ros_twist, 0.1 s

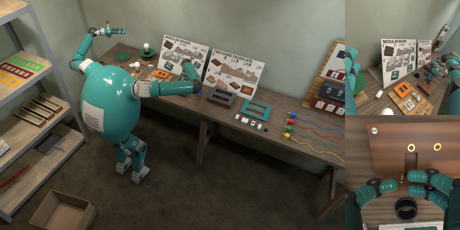R 497 -289 864, 0 5 -100, -7 100 5, 12, tips 0 -15 129, 12 14 131, -12 14 131. L 501 281 1193, 64 -76 -7, -70 -62 35, 126, tips 0 75 145, 12 -74 147, -12 -74 147. Base. Camera -862 -991 2171, 58 35 -73, 51 -86 0

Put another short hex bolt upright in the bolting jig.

right_twist: {linear: {x: -0.015, y: 0.001, z: -0.028}, angular: {x: -0.05, y: -0.07, z: 0.28}}
right_gripper: {position: 0.009}
right_thumb: {thumb_x: 0.000, thumb_y: -0.017, thumb_z: -0.010}
right_index: {index_x: 0.000, index_y: 0.015, index_z: 0.001}
right_middle: {middle_x: 0.000, middle_y: 0.015, middle_z: 0.001}
left_twist: {linear: {x: 0.000, y: 0.000, z: 0.000}, angular: {x: 0.00, y: 0.00, z: 0.00}}
left_gripper: {position: 0.126}
left_thumb: {thumb_x: 0.000, thumb_y: 0.000, thumb_z: 0.000}
left_index: {index_x: 0.000, index_y: 0.000, index_z: 0.000}
left_middle: {middle_x: 0.000, middle_y: 0.000, middle_z: 0.000}
cmd_vel: {linear: {x: 0.000, y: 0.000}, angular: {z: 0.00}}
